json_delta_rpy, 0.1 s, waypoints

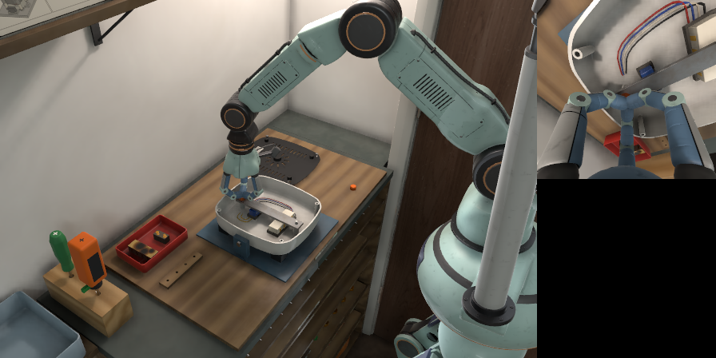R 521 142 82, 2 1 -100, -50 87 0, 0, tips 0 -5 130, 7 3 130, -5 4 130. Base. Camera -89 901 892, 45 -65 -61, -82 -57 0

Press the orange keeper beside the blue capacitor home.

{"arm": {"position": {"x": 0.7, "y": -0.6, "z": -5.0}, "rotation": {"roll": -0.4, "pitch": 0.6, "yaw": -0.1}, "grip": 0.19, "thumb": {"thumb_x": 0.0, "thumb_y": 19.1, "thumb_z": -16.0}, "index": {"index_x": -28.0, "index_y": -14.9, "index_z": -29.0}, "middle": {"middle_x": 26.0, "middle_y": -15.9, "middle_z": -29.0}}, "base": {"forward": 0.1, "left": -0.3, "turn_left": 0.0}}
